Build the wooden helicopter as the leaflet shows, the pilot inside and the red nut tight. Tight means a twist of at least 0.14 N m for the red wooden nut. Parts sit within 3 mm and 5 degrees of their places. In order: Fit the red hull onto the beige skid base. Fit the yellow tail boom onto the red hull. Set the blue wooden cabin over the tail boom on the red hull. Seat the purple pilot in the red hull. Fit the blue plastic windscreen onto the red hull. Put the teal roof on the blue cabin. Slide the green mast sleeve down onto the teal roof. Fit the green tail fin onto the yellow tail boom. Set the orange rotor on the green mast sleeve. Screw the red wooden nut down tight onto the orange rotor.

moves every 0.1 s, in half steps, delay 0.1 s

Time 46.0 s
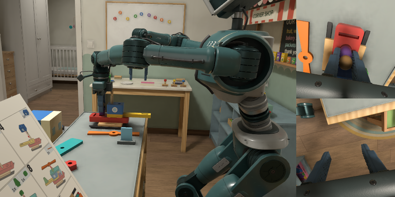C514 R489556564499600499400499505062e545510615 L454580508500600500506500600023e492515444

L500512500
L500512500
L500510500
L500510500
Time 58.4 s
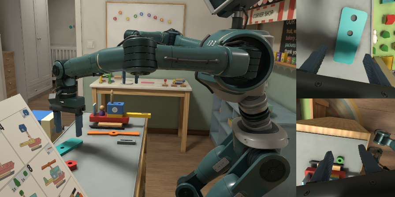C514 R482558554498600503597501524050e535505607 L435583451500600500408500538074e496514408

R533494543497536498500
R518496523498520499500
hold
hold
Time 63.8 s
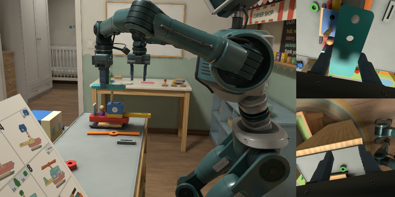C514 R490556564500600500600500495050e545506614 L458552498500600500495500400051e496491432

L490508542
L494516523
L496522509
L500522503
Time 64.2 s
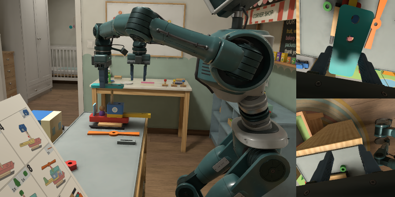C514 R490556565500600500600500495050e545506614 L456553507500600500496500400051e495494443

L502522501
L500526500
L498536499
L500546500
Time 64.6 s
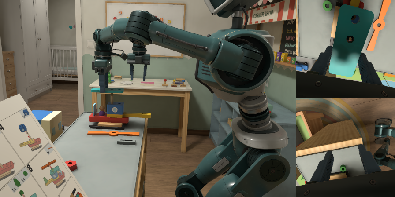C514 R490556564499600500600501495050e545506614 L456559508500600500496500400051e495497443

L501546498
L501538498
L500528500
L500520500
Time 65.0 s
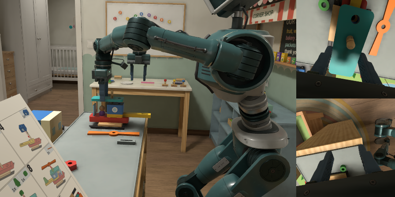C514 R489556564500600500600500495050e545506614 L456568508500600500496500400051e494501443

L500510500
hold
hold
L500502500500500500511
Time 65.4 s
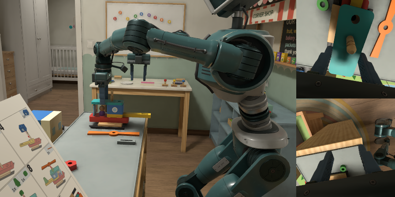C514 R490556564499600500600501495050e545506614 L456571508500600500496500400051e493502443

hold
hold
hold
R497504493498500499500 L500488500
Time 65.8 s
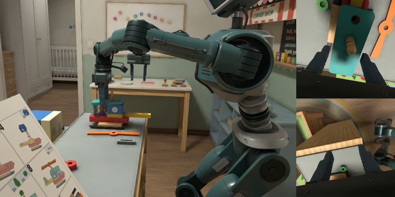C514 R490556564500600500600500495050e545506614 L456571508500600501496501400062e493502443

R492514477496500499500 L500468500
R486528458493500500500 L499456487500506500468
R478538442492500501500 L496456465500514500500
R474546430490500500500 L494472436500526500500
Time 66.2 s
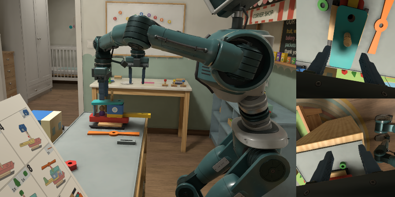C514 R487561558500600496600500495050e542507613 L456564506500600500493500400053e494499442

R472550423489498502500e450514464 L492494413500536500500
R470550422489498502500 L491510400500540500500
R471550420487500501500 L492514395500542500500
R472548423487500501500 L493514397500542500500
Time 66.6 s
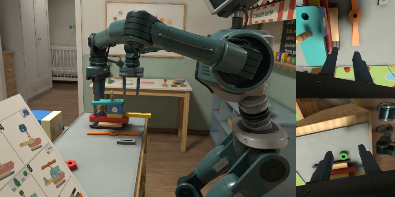C514 R482570544500599490600500496050e532511605 L454563490499600500471500404030e494498426

R474544430489500502500 L494514399500542500500e517506421
R479538440492500501500 L492514398501542498500e522506425
R484528457493500500500 L492514398500542500500
R492516474494500501500 L492514398498542499500
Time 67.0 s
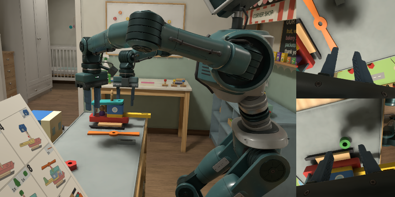C514 R476580527500598482600499496050e523517596 L452566464499600501439501421030e498499408

L491512400498542499500
R500502497 L491512397500544500500
R500500500 L492514398500544500500
L492514398500542500500
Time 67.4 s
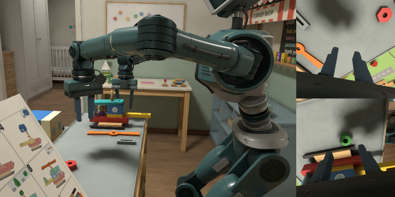C514 R475582525499598480600500496050e521518595 L450569442500600501417500444030e505503393

L492514398500542500500
L492514398500542500500e532510459
L492514398500542500500e530506465
L491512403500542500500
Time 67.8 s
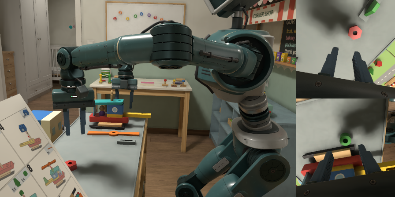C514 R475582525499598480600500496050e522518595 L449572420500600501404500473030e512506382

L492512405500540500500
L494510419500534500500
L496508438499526502500
L497504463499516502500
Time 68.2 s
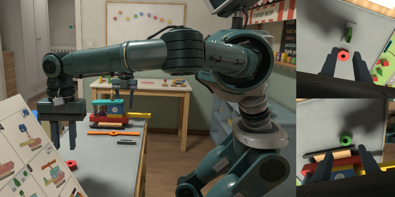C514 R475582525499598480600500496050e522518595 L447574401500600501400500500030e517509376

L498502486
hold
hold
hold
R501520498
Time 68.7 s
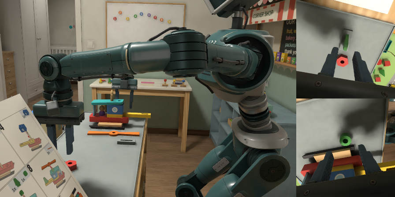C514 R475582525499598480600500496050e522518595 L447575398500600501400500504030e518510375

R501540498
R501548498
R501546498
R500540500
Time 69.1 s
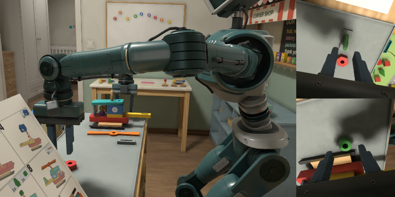C514 R475588525499598480600500496050e521522594 L447575398500600501400500504030e518510375

R500528500
R500512500
hold
hold
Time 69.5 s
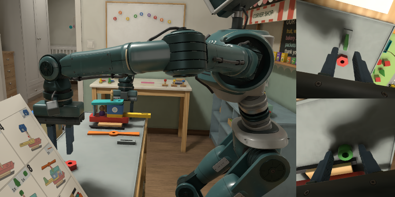C514 R475595525499598480600500496050e521525593 L447575398500600501400500504030e518510375

R500500500500500500460
R500500500500500500460
R500500500500500500460
R500500500500500500464
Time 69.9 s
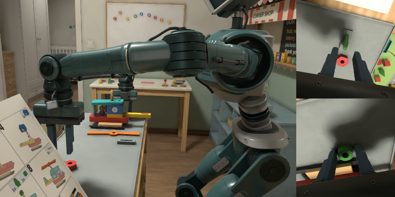C514 R475595525499598480600500496032e521525594 L447575398500600501400500504030e518510375

hold
hold
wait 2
R500480500
R500458500
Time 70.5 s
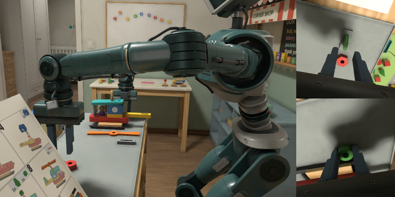C514 R475595525499598480600500496027e521525594 L447575398500600501400500504030e518510375

R499438502e500464503 Le500500500
R499430502
R498424499
R501426496
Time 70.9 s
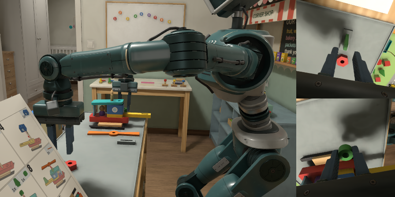C514 R475583525499598480600500496027e521518595 L447575398500600501400500504030e518510375

R498424489
R497428480
R495430469503500500500
R493434458
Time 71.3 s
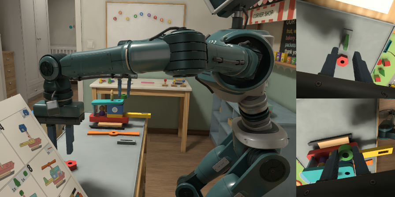C514 R475566523499598480600500496027e521511593 L447575398500600501400500504030e518510375

R489442443
R488450432
R491468441
R493482455
